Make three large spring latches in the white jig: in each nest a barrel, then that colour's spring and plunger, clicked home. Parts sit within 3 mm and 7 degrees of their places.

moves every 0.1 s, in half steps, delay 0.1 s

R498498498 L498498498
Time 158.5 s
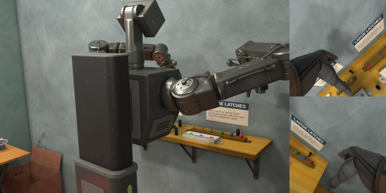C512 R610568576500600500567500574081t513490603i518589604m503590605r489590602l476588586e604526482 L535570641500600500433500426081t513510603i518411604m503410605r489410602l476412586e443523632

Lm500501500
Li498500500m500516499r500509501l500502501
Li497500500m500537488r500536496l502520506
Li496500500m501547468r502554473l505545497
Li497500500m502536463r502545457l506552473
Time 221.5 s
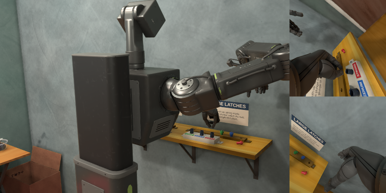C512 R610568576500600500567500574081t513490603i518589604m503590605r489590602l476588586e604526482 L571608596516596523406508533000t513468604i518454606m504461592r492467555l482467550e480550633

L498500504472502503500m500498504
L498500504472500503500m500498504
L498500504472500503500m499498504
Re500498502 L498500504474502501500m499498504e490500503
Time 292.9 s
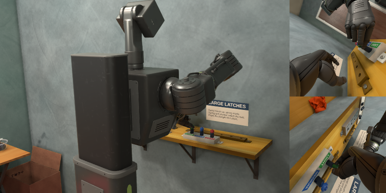C512 R550614613579557522459522588002t512527604i514550606m505533591r492533551l482533546e575535552 L555608640564575485441560554025t513487604i513435606m505464563r492467555l482467550e448580632

Ri500501500m500499500
R500500498t500498500i500502500m499500500
Rt500498500i500503500m500501500
R500498496t500498500i499504500m500500499
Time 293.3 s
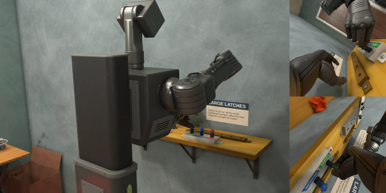C512 R550614613579557522459523588005t512525604i514552606m504532590r492533551l482533546e575535552 L556608640564576485441560554025t513487604i513435606m505464563r492467555l482467550e448580632

R500494498t500494500i499509499m501499484r500500502l500500501
R500492498500500502500t500496500i499506499m501502476r500501503
R500486498499502506500t501498500m501502481
R500482498501504512500m500503491r500501503l500500501e522498484
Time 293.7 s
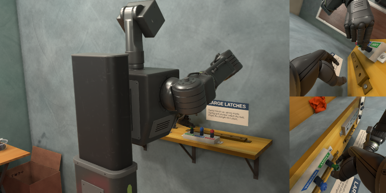C512 R550613613579558522459522588013t512520604i513559606m506534569r492534553l482533547e575535551 L556608640564575485441560554025t513487604i513435606m505464563r492467555l482467550e448580632

R502478498502506520500i500499500m500502495r500500502l500500501e528502479
R504478498503510530500l500500501e535500472
R504480496502512536500m500501498l500500501e538500468
R504484496504512539500m500501499l500500501
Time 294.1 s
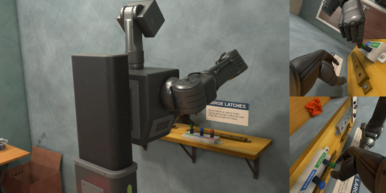C512 R550609613568571518461514591014t513521604i513558606m506535564r492534555l482533548e581534547 L556608640564576485441560554025t513487604i513435606m505464563r492467555l482467550e448580632

R504488496504512537500l500500501
R504492496503510532500l501500501
R502494496502508522500m500501499l501500501
hold
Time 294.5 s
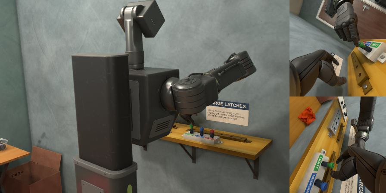C512 R550608613555582515465506593014t513521604i513558606m506537563r492534555l482533549e586536542 L556608640564576485441560554025t513487604i513435606m505464563r492467555l482467550e448580632

Rl500500501
hold
hold
Rt501512500i504494500m499498503
Rm499502507
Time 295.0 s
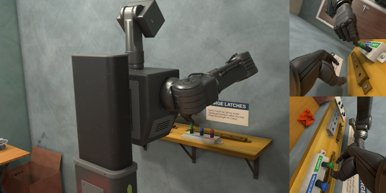C512 R550608613555582515465506594012t513522604i514557606m505536563r492534555l482533550e587536542 L555608640564576485441560554025t513487604i513435606m505464563r492467555l482467550e448580632

Ri504494500m499502507
Ri502493500m500502507
Rm500500505
Rm500500504
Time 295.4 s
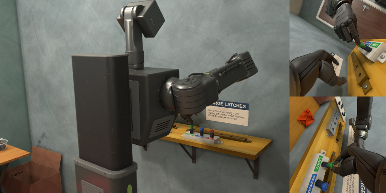C512 R550608613555582515465506594000t514532604i518549606m505538572r492534555l482533550e587536542 L556608640564576485441560554025t513487604i513435606m505464563r492467555l482467550e448580632

Ri500498499m500500504
Ri500497499m500500504
Ri499497499m500500504
Rm500500504
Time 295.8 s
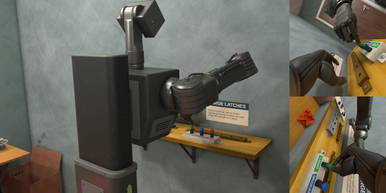C512 R550608613555582515465506594000t514532604i518546605m505538577r492534555l482533550e587536542 L556608640564576485441560554025t513487604i513435606m505464563r492467555l482467550e448580632

Rm500500504
Ri500501500m500500504
Ri500503500m500500504
Ri501504501m500500504
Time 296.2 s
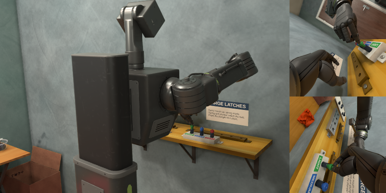C512 R550608613555582515465506594000t514533604i517546605m505538582r492534555l482533550e587536542 L556608640564576485441560554025t513487604i513435606m505464563r492467555l482467550e448580632

R500498498502502504500i501502501m500500504
R500496498501504510500m500500504
R502496498502506518500i500499500m500501504
R504496496501508526500m499501504
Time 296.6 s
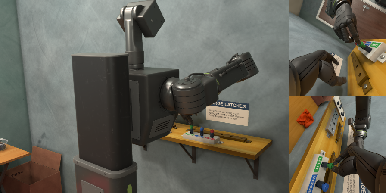C512 R550608613549586515467503594000t514533604i518548606m504538588r492534555l482533550e588536541 L555608640564575485441560554025t513487604i513435606m505464563r492467555l482467550e448580632

R504496496503510532500m499501504
R504496496502512536500m500501504
R504496498504512539500i500499500m500501504
R504498498504512539500m500501504
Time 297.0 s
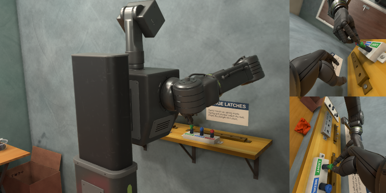C512 R550608613534593513473496596000t514533604i518547606m504539592r492534555l482533550e593539536 L556608640564575485441560554025t513487604i513435606m505464563r492467555l482467550e448580632

R504498498504512537500m500502504
R506500497502512536500m500502504
R504500496502512534500m500502504
R504502496503510532500m500502504
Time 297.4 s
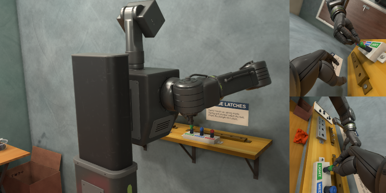C512 R550608612511599513483489598000t514533604i518547606m504542598r492534555l482533550e597544530 L556608640564576485441560554025t513487604i513435606m505464563r492467555l482467550e448580632

R502502498503508526500m500503504
R502500498502508520500m500503504
R502500498501506514500m500503504
R500500498501504510500m499503503
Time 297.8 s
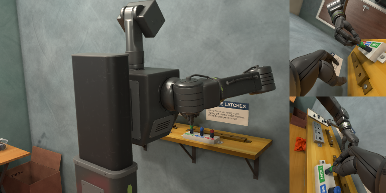C512 R550608613500599513489487598001t514533604i518547606m504546604r492534555l482533550e599547527 L556608640564576485441560554025t513487604i513435606m505464563r492467555l482467550e448580632

R500500498
Rm500502501
Rm500501501
hold
hold
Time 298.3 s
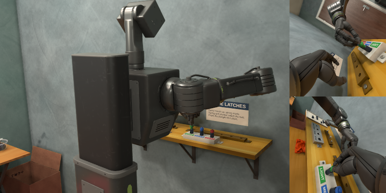C512 R550609613498599514489486598002t514533604i518547606m503548605r492534555l482533550e599548527 L556608640564576485441560554025t513487604i513435606m505464563r492467555l482467550e448580632

R500502496
R500506496
R500510496
R500510496
R500510496
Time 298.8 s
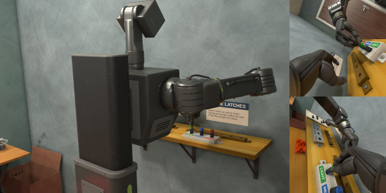C512 R550609612498599514489486598002t514533604i518547606m503548605r492534555l482533550e599548527 L555608640564576485441560554025t513487604i513435606m505464563r492467555l482467550e448580632

R500512496t499501501
Rm501501501
Rm501501502
Rt498501500i500501499m501502502
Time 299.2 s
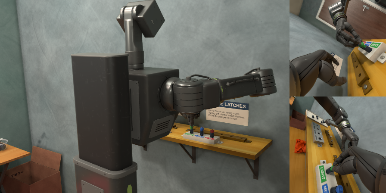C512 R550610612498599514489485598001t513534605i518547606m504547605r492534555l482533550e600549526 L555608640564576485441560554025t513487604i513435606m505464563r492467555l482467550e448580632

Rt497500499i499502499m500502503 L500500498500502500500
hold
Rt498499499i500499500m499501500
Rm498502500
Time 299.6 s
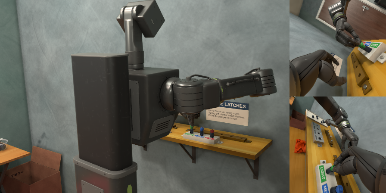C512 R551610612498599514489485598002t512533604i517548605m504547605r492534555l482533550e600549526 L555608640564576484442560554025t513487604i513435606m505464563r492467555l482467550e448580632

Rm498504501
Rm498504502
R500508500t499499500i500499500m500505503
R500510502t500498501i500498501m501505503
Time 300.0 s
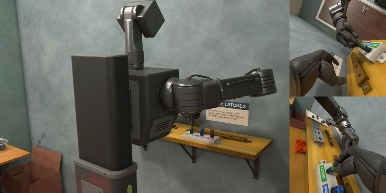C512 R550610612498599514489486598001t511534604i518547605m502547604r492534555l482533550e600549526 L555608640564575485442560554025t513487604i513435606m505464563r492467555l482467550e448580632

R500512502
Rt501500501i500499500m501501502
R500514500t501499501i500504500m501501502
Ri500506501m501500502
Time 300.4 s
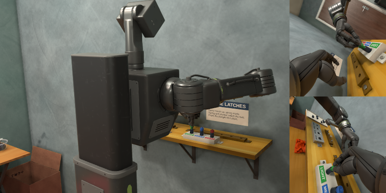C512 R550610613498599514489485598001t512534604i518547606m504547604r492534555l482533550e599549527 L555608640564575485442560554025t513487604i513435606m505464563r492467555l482467550e449580632

Ri499506500
Ri500500499m500503503
Ri500496499m499505503
hold
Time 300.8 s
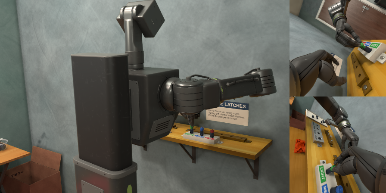C512 R551610613498599514489486598002t512533605i518549606m504545605r492534555l482533550e599549527 L556608639564576485442560554025t513487604i513435606m505464563r492467555l482467550e449580632

hold
hold
hold
hold
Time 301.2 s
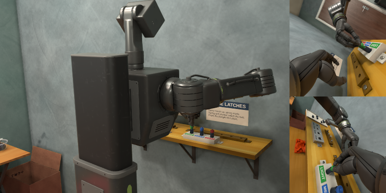C512 R551610613498599514489486598001t512533605i518547606m504546605r492534555l482533550e599549527 L555608639564576485442560554025t513487604i513435606m505464563r492467555l482467550e449580632

hold
hold
hold
hold
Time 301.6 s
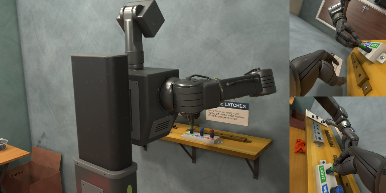C512 R551610613498599514489486598000t512533605i518547606m504546605r492534555l482533550e599549527 L555608639564576485442560554025t513487604i513435606m505464563r492467555l482467550e449580632

hold
Rm500502500
Rt501497500m500502499
Rt501496500m500502499
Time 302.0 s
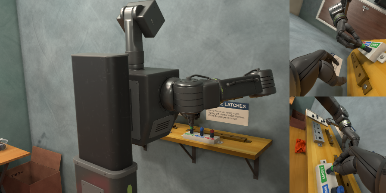C512 R551611613498599514489486598001t512534604i518547606m503549605r492534555l482533550e599550527 L556608640564576485442560554025t513487604i513435606m505464563r492467555l482467550e448580632

R498508498t501495500m500501500
Rt500494501i500499500m500499500
Rm500499501
Rt501495503m500498501
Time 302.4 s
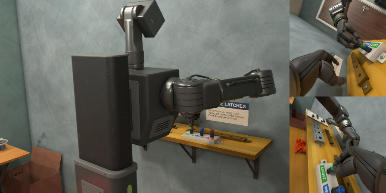C512 R550611613498599514489486598003t512532604i518546606m503547605r492534555l482533550e599550527 L555608640564575485442560554025t513487604i513435606m505464563r492467555l482467550e448580632

Rt501497503m500499502
R500500498t501500502
Rt502501501m499502502
Rt502502499m499503501
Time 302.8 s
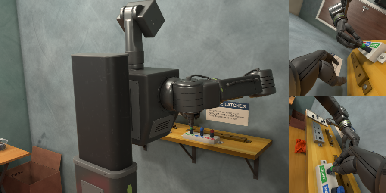C512 R550611613498599514489486598002t512532606i518546606m503547606r492534555l482533550e599549527 L555608640564576484442560554025t513487604i513435606m505464563r492467555l482467550e448580632

Rt501499499
hold
Rt500499499m501500499
Rm501499498
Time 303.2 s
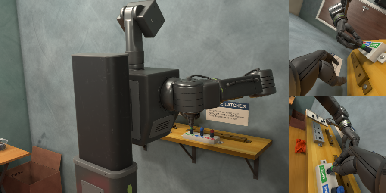C512 R551611613498599514489486598002t513532604i518546606m503548605r492534555l482533550e599549527 L556608640564575484442560554025t513487604i513435606m505464563r492467555l482467550e448580632

R498498498m502499497
R498494498t500501499
R500488498m500500501
R500484498t500501500m499501502
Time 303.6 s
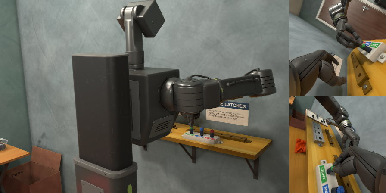C512 R550610613498599514489486598001t513533603i518546606m504547604r492534555l482533550e599549527 L556608640564575484442560554025t513487604i513435606m505464563r492467555l482467550e448580632

R500482498t500500501
R498486498
hold
hold
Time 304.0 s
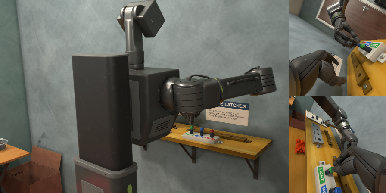C512 R550608613498599514489486598002t513533605i518546606m504548605r492534555l482533550e599547527 L556608640564575484442560554025t513487604i513435606m505464563r492467555l482467550e448580632

hold
R500490496t500495500i496504500m501488483 L496490500
R501480494t500489500i495510500m502488460 L490478503
R503462490t500484500i497514500m502491464 L479462508e486496501
R506450483t500484500i498516500m501499478 L472448513
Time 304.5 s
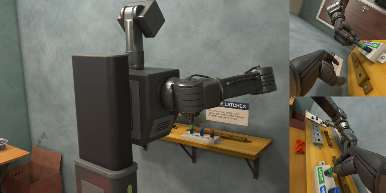C512 R551606613498599514489486598004t513527605i514552606m505534577r492534555l482533550e600545526 L555606640564575484442560554025t513487604i513435606m505464563r492467555l482467550e447579632

R511440471 L466440517
R516436461m500501496 L466434517
R519438454 L468438515
R519446454 L472446513
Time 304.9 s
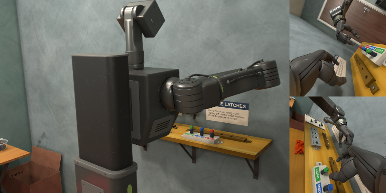C512 R553596608498599514489486598024t513514605i513566606m506536564r492534555l482533550e602539519 L549596643564576485442560554025t513487604i513435606m505464563r492467555l482467550e442575633

R516462461 L479462508
R511476473 L487474505
R506488485 L494486501
hold
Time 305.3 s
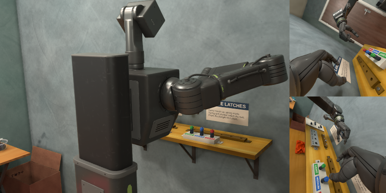C512 R555589602498599514489486598025t513513605i513566606m506536563r492534555l482533550e603535513 L546589645564576485442560554025t513487604i513435606m505464563r492467555l482467550e440573633

R500498496
hold
hold
hold
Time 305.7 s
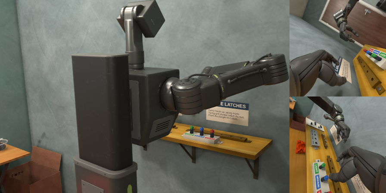C512 R555589602498599514489486598025t513513605i513566606m506536563r492534555l482533550e603535513 L546589645564576484442560554025t513487604i513435606m505464563r492467555l482467550e440573634

hold
hold
hold
hold
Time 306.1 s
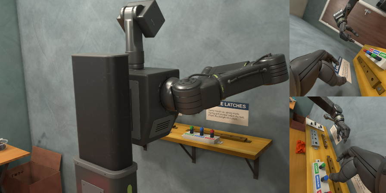C512 R555589602498599514489486598025t513513605i513566606m506536563r492534555l482533550e603535513 L546589645564576484442560554025t513487604i513435606m505464563r492467555l482467550e440573634

done
